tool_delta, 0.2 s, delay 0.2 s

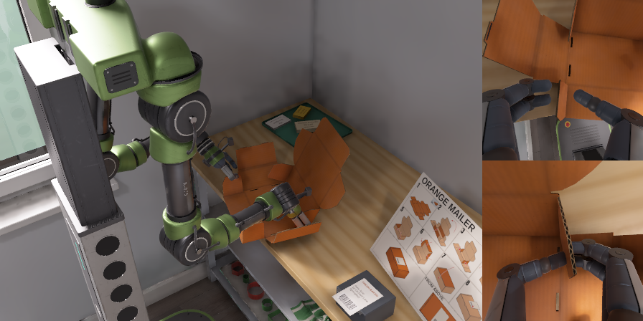R 127 1266 1322, 42 89 17, 38 0 -93, 0, tips 0 -2 122, 12 11 129, -12 11 131. L -89 1210 1523, 56 81 17, 29 0 -96, 30, tips 0 24 129, 12 -23 131, -12 -23 131. Base. Camera 1296, -4 60 80, 100 6 0

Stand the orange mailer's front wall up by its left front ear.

R495500510500498500500t500511494i500483493m500483491 L476500524501505500501t500500500i500500500m500500500 B500500500
